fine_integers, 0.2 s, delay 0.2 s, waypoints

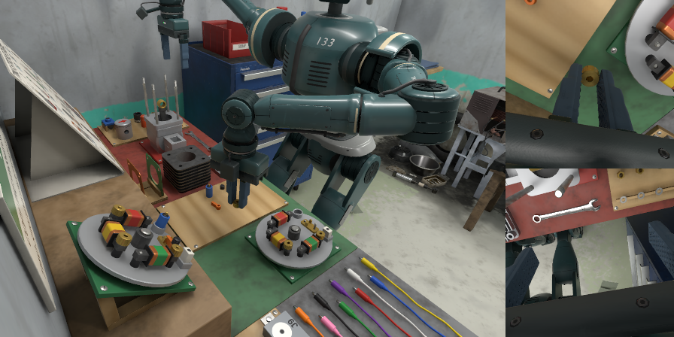R 356 -322 259, 0 0 -100, 0 -100 0, 110. L 478 184 94, 0 0 -100, -36 93 -1, 17. Base. Camera 805 614 525, -54 -64 -54, -78 62 5
35639,-32185,25942,-31413,12,-2,11000,47823,18394,9382,-5735,30846,-78,1691,0,0,0

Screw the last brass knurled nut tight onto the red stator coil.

35642,-32203,25942,-31416,12,-6,11000,44852,21128,9365,-16872,26508,-113,33,-17,17,1
